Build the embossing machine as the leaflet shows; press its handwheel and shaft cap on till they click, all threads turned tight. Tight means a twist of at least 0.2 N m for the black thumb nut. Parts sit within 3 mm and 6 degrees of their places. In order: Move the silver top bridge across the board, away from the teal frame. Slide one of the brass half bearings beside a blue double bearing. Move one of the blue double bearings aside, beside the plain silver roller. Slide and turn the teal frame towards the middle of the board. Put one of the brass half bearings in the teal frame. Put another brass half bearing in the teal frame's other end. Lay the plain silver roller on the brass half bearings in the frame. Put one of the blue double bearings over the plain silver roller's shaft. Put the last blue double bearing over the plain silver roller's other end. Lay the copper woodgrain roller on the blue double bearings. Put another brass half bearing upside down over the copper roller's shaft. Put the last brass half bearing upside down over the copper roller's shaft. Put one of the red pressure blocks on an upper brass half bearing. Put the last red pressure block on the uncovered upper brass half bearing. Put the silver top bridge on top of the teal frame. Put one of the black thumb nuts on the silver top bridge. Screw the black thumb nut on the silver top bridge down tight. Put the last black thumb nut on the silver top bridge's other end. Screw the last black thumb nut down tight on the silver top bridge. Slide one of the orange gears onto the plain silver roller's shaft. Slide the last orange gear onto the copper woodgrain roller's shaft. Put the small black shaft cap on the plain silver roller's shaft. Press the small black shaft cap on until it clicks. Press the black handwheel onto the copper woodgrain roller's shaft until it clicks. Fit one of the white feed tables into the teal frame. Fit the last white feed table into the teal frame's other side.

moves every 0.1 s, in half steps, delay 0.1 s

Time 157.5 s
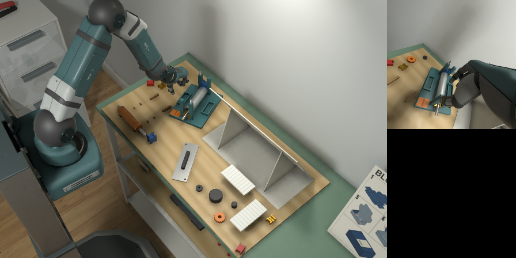C552 R480825553496600508572497570026t515518624i515576625m506543574e442693498

R441550425503508506500
R443556426503508506500
R443558426503508506500
R445558428503508506500
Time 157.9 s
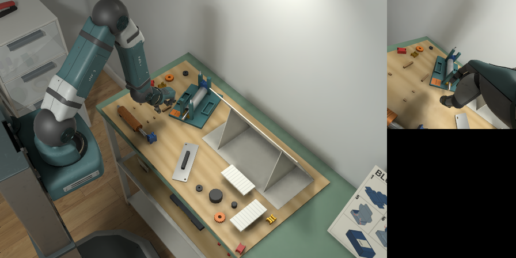C552 R467835537493599511576498565026t515518624i515576625m506543574e444696500

R448554432503508506500
R456546442503508506500
R464536455501506504500
R479520473
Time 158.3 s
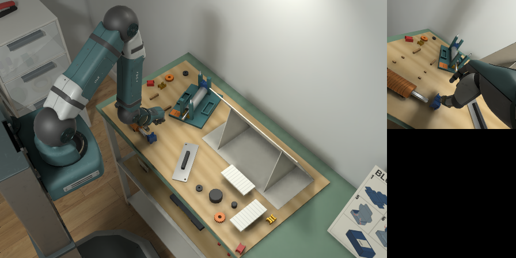C552 R457846524490599514580500560026t515518624i515576625m506543574e449706505

hold
R500500498500500500500
R500500500
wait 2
R500514502
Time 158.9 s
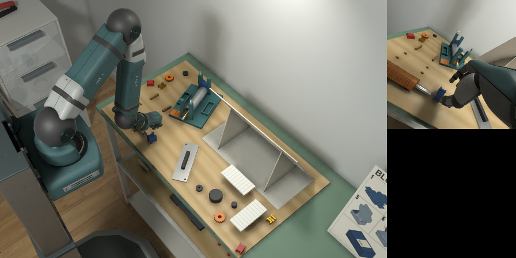C552 R455848522490598514580500559026t515518624i515576625m506543574e450710506

R498530502
R498538502
R499538504
R498534502
